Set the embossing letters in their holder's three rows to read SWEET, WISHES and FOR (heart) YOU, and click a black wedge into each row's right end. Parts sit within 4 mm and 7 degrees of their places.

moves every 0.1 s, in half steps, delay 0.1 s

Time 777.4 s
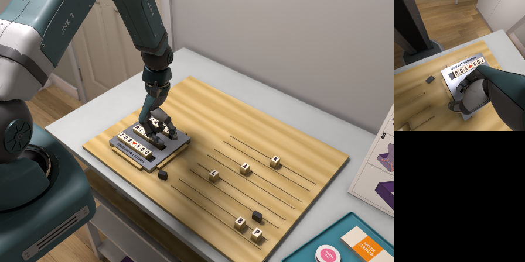C543 R474686440550579464428561535019t515523625i516570625m506544574e455548416

R499500460533590486500
R500500459536590492500
R500498459538588495500
R499498457540588499500
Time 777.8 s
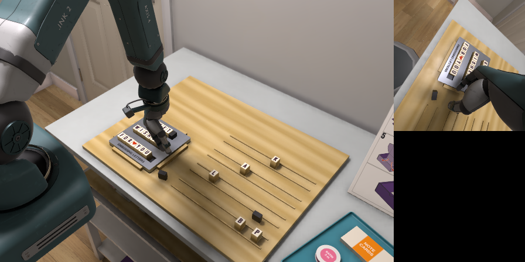C543 R473687431530586458475550583019t515523625i516570625m506544574e458541410

R499500457541584503500
R500504462539576505500
R502508466534560504500
R501512477520536504500
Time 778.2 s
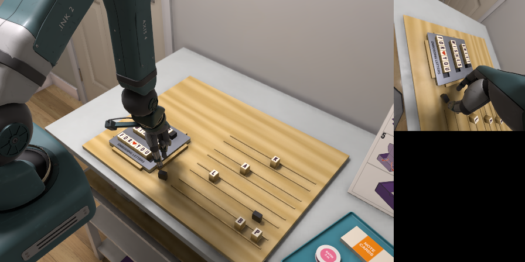C543 R472687423506596474529523593019t515523625i516570625m506544574e463542407

R502514490510516502500
R501518499503506500500
R501520499
hold
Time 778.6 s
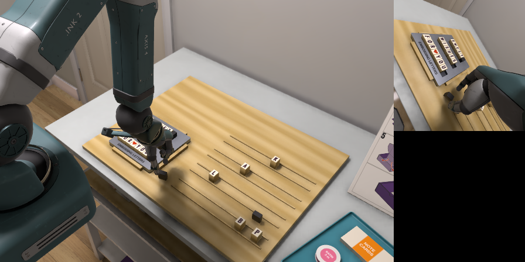C543 R471691421502598480540517590019t515523625i516570625m506544574e466546409

R500504500
hold
hold
hold
R501506501t500504499i500496500
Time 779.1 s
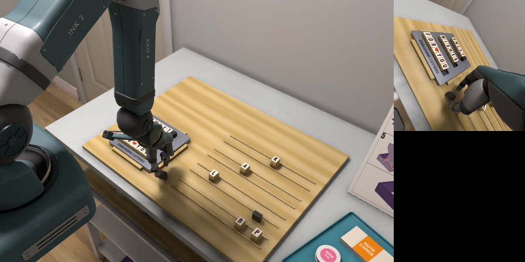C543 R472692421502598480540518590019t515523625i516570625m506544574e466547409

R500514503500500500500
R500520503t500504500
R499522501t500503500m500500499
R500518500t500501500m500500501
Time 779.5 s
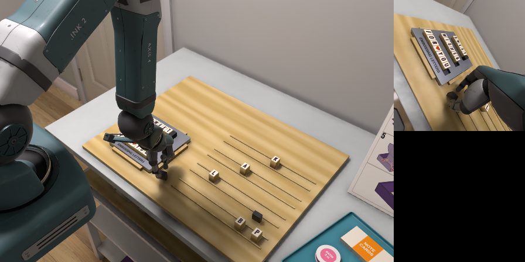C543 R472696422502598480540518590013t515528624i516567625m506544574e467551411

R500512500t500503499i500497499m500500499
R500504500t499499500i499501500m500500501
Rt500503500i500498500m500500499
Rt500502500i500498500m500500497
hold
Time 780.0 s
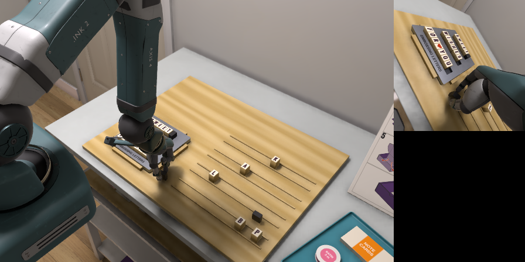C543 R471697422502598480540518590010t515529624i516566625m506543574e467553412

Rt500503500i500497500m500500501
Ri500497500m500500503
Rt500503501
Rt500503500i500497500
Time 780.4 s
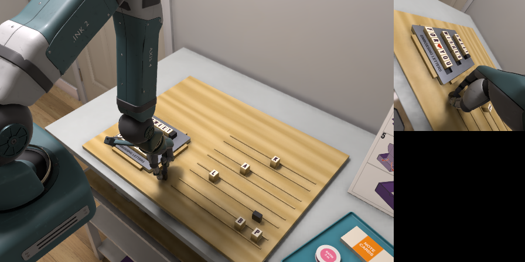C543 R471697422502598480540518590005t516533624i516562625m506543574e467553412

Rt500504500i500497500
Rt500505500
Rt500502500i500499500
Rt500502499m500500498
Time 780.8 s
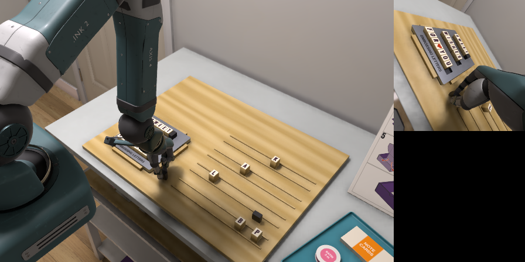C543 R471697422502598480540518590002t516535625i516561625m506543574e467552412

R500502500500502500500t500501499i500498499m500500497
R501502499501510504500t500503499i500496499
R504502499505520509500m500500498
R504502499508534512500
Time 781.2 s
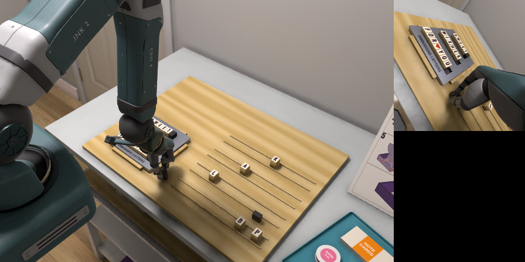C543 R472697422498598482546517587002t515535624i516560625m506544571e468553411

R504504496511542517500
R504504496513546518500
R506504495515548516500
R505504493518548516500
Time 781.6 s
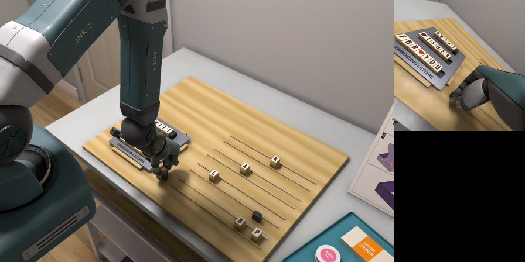C543 R472698422481598495570517569002t514534625i516559625m506544571e470554410

R503504492519548515500
R502504490522548515500
R500506492523548514500
R500506492526546514500
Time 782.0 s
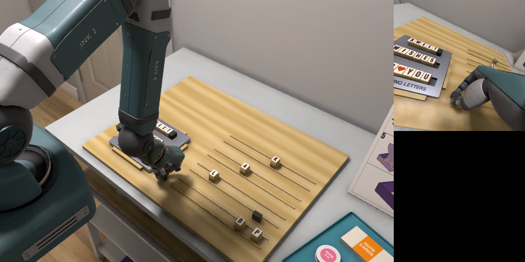C543 R472698421473594519589517543002t515534625i516559625m506544571e473558410

R500506492529544511500
R500506492532542509500
R499508490535540509500
R498508491535534506500
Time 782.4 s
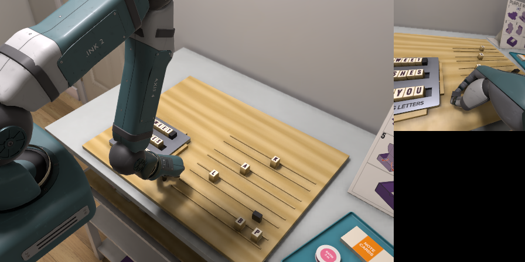C543 R472698421477585548597517517002t515534625i516559625m506544571e476568412

R496508493531526504500
R497506494524518502500
R499504496517512501500
R499504499508506500500
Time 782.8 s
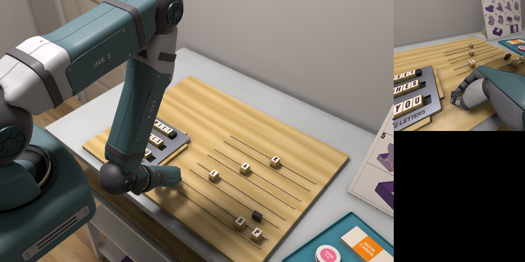C543 R472699420483574565598517506002t515534625i516559625m506544571e478579413

hold
R500502500
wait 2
Rt500502500i500499500
Rt499500500i500500501
Rt500498500i500502500
Rt500496500i500504500
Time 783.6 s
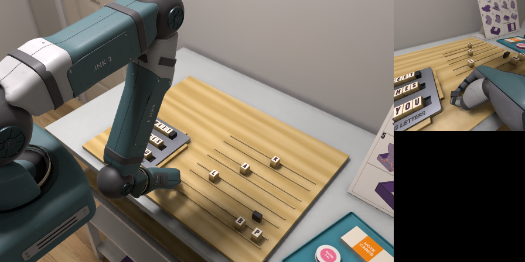C543 R472699420484573566598517505004t515533625i516560626m506544571e478580413

Rt500489499i499510499m500500501
Ri499510500m500500502
Rt500494500i500506500
Rt500498500i500502500m500500502
